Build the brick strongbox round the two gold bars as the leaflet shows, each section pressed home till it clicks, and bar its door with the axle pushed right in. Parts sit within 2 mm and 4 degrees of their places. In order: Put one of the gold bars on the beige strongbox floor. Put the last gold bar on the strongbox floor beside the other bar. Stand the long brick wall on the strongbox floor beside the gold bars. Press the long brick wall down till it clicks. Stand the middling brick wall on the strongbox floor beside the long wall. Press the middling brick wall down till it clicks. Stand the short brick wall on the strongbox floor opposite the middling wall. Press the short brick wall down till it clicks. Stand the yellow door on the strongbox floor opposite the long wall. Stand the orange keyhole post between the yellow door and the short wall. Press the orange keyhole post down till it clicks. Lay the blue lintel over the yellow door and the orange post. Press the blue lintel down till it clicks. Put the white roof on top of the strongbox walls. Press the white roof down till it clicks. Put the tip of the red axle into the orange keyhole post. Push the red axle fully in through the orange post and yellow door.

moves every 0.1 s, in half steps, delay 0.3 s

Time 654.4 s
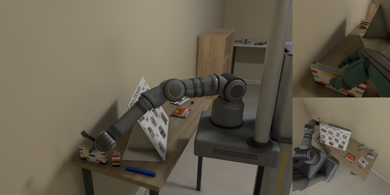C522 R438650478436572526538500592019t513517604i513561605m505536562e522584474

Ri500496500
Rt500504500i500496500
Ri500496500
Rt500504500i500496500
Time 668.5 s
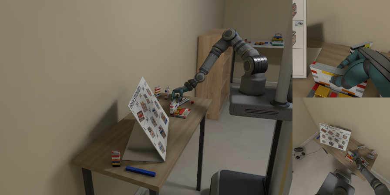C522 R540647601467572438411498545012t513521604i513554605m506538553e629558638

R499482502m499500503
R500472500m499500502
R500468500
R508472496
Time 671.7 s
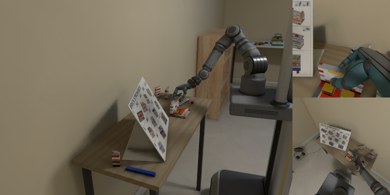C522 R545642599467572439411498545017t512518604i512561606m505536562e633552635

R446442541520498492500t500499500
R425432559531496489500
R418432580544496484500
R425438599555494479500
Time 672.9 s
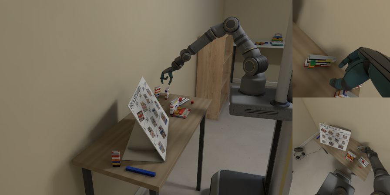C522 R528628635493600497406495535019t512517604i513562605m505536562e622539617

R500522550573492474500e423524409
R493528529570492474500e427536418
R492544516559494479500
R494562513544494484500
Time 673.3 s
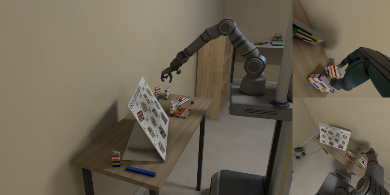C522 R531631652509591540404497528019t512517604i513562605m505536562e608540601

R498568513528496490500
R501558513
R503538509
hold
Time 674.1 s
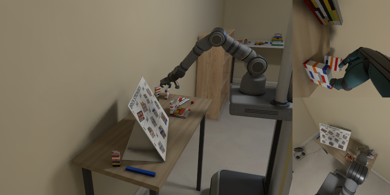C522 R530643656517573566403500525019t512517604i513562605m505536562e596551594

hold
hold
R502500501
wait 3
R503514514
R505526525
R507534533
R507536533
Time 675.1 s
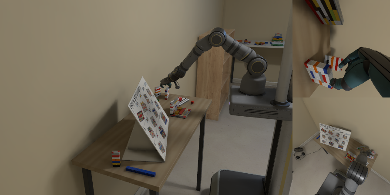C522 R530643656517573566403500525019t512517604i513562605m505536562e596551594

R506530528
R506524523
R503514514
hold
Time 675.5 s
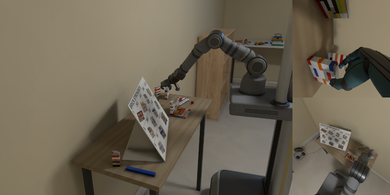C522 R531649661517573566403500525019t512517604i513562605m505536562e594554597

R501502503
hold
hold
Rt500503500i500497500
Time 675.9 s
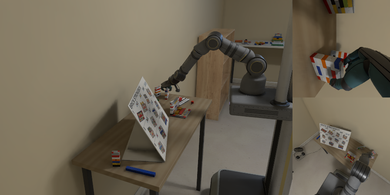C522 R532651664517573566403500525019t512517604i513562605m505536562e593556599

Rt500505500i500495500
Ri500495500
Rt500504500i500495500
Rt500504500i500495500
Ri500495500
Rt500503500i500494500
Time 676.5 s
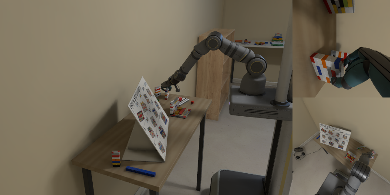C522 R532651664517573566403500525013t512521604i513558605m505536562e593556599

Rt500504500i500494500
Rt500504500i501494500
Rt500501500i500497499
Rt501505498i501494497m500500499
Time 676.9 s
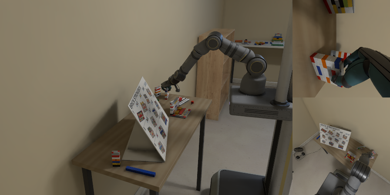C522 R532651664517573566403500525006t513525604i513551606m505536562e593556599

Rt501510497i502490496m501500497
R502496501t501511496
R500472500t501511497i502490497m500500497
R500442500i501490497m500500497
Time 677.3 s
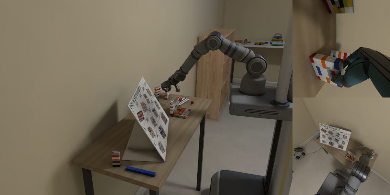C522 R532651664517573566403500525005t513525604i513549605m505536562e593556599

R498400499
R498368496500498500500m500500497
R496346492500494500500
R493336486500490500500
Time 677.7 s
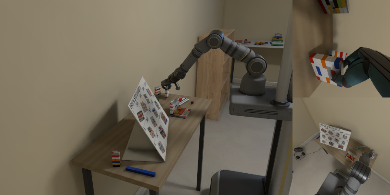C522 R532646663517573566403500524005t513526604i513550605m505536558e594554598

R488334475500486500500m500500498
R481340463500478500500
R470360440500462500500
R456386414500446500500m500501498
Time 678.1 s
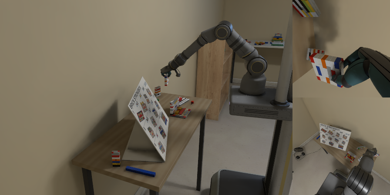C522 R531621662514573567402500521005t513526604i513550605m505536555e603542594

R448412389500434500500
R446432371501424498500
R451448360501420498500
R459458351500418500500
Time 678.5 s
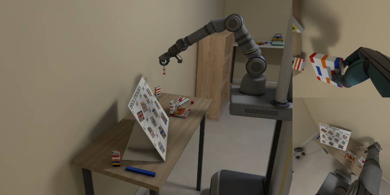C522 R525600651500573568400500500005t513526604i513550605m505537553e616532594

R473466345500418500500
R489474342499420502500
R514482344499426502500
R540488349499432502500
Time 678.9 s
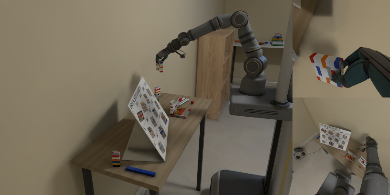C522 R516591628472574562410501457005t513526604i513550605m505538553e624529598

R570498361499440502500
R594508375499448502500
R616520392499458502500
R626536411499468502500
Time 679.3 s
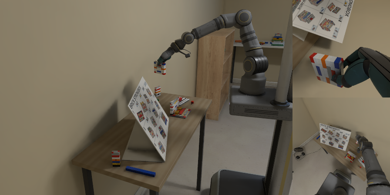C522 R518589602449573545434501425005t513526604i513550605m505538553e631529606

R612574432500476500500
R587612455498484499500
R559642472498490499500
R539656485498494499500
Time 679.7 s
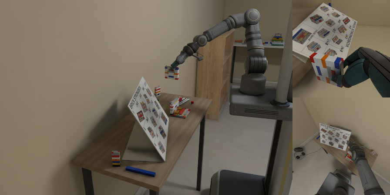C522 R536593585440573533452500412005t513526604i513550605m505538553e644529611

R522658493498496499500
R513652499
R508642503501498498500
R506632506
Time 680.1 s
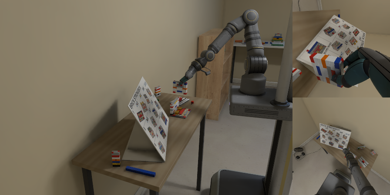C522 R545615580438573529458499409005t513526604i513550605m505538553e643530613

R506610506
R504584505
R502550504
hold
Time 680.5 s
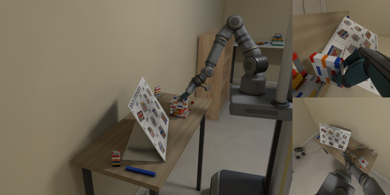C522 R546638580437573528459499409005t513526604i513550605m505538553e625537616

R502508501
hold
hold
hold
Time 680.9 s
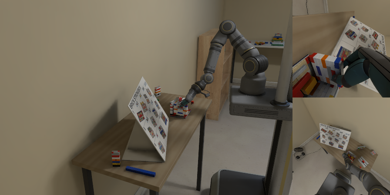C522 R547646580438573528459500409005t513526604i513550605m505538553e617544619

R494502506498500499500
R492506509496498499500
R491508511
R493508510
R496506507
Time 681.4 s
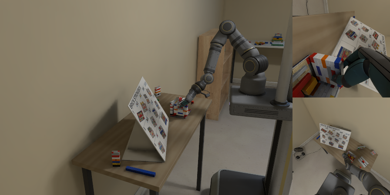C522 R547646580438573528459500409005t513526604i513550605m505538553e616544619

R495506504500498500500
R496504502500494500500
R498502503500490500500
R499500502500496500500
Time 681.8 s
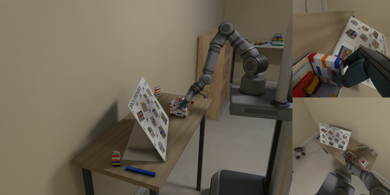C522 R545648582438574526459498409005t513526604i513550605m505538553e616546622

R499500502500506500500
R501500498500514500500
R502500497500516500500
R503500499500506500500
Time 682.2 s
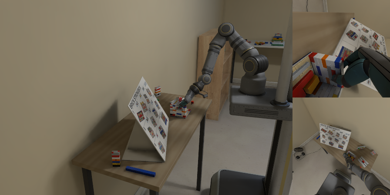C522 R545648582437574524463498407005t513526604i513550605m505538553e617548624

R503500502500496500500
R503500502500486500500
R501500503500484500500
R498500503500492500500
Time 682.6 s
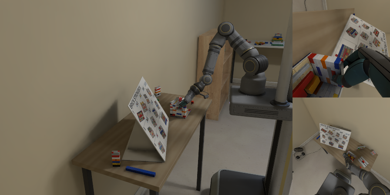C522 R545648581438574528456498410005t512526604i513550605m505538553e615546621

R496500502500504500500
R496500499500514500500
R496500499500516500500
R497500501500508500500
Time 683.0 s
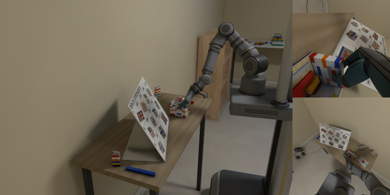C522 R545648582437573524463498407005t513526604i513550606m505538553e617547624

R501500503500496500500
R503500502500486500500
R503500502500484500500
R503500499500492500500
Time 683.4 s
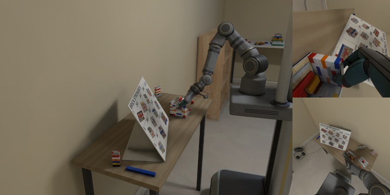C522 R545648582438574528457498410005t513526604i513550605m505538553e615546621

R503500499500504500500
R501500498500514500500
R500500500500516500500
R499500502500506500500
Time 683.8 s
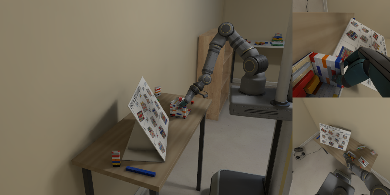C522 R545648582437573524463498407005t513526604i513550606m505538553e617547623

R498500503500492500500
R498502503
R498502503500496500500
hold
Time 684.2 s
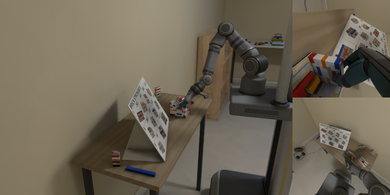C522 R545648582438573528457498410005t512526604i513550606m505538553e615546621

R499500502
hold
hold
Rt501508498i501492497
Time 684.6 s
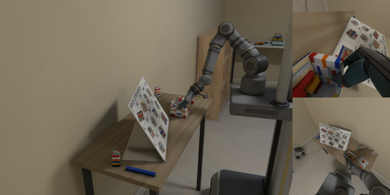C522 R545649582437573526460498408005t513526604i513550606m505538553e616547622

Rt500503499i500497499
Rt500499500i500501500
Ri500501500
Rt500498500i500502500
Rt500497500i500502500
Rt500494500i499507500m500500501
Ri499507500m500500502
Rt500497500i500506500m500499506
Rm500500505
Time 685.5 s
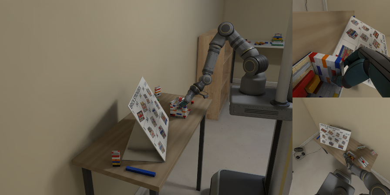C522 R545649582437573526460498409009t512524604i513553606m505538553e616547622

Rm500500505
Rm500500505
R500496500m500499503
R500484500m500500502
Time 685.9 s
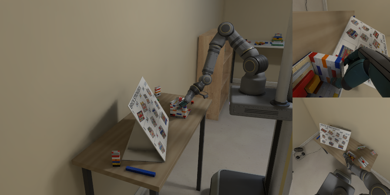C522 R545649582437573526460498409017t512519604i513560606m505537557e615547622

R500470500
R499462502
R501462503
R504472512e531484504
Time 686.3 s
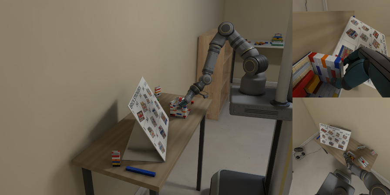C522 R545648582437573526460498409017t512519604i513560606m506536561e616546621

R510484521e532494514
R513496528e529502521
R513504528e520506520
R510510518e508510517
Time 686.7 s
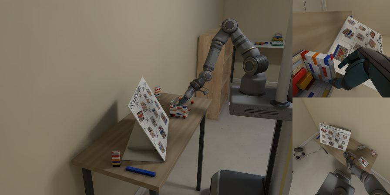C522 R545642582437573526460498409017t512519604i513560606m506537562e620542620

R505516511
R501520506
R501524506
R501530506i500499500
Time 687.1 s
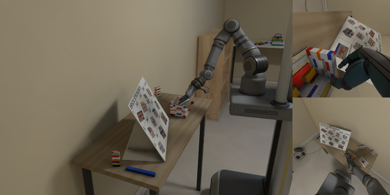C522 R547642586437573526460498409017t512519604i513560606m506537562e624542623

R501534506i501498500
R499532504
R498532503i502495500
R498530506
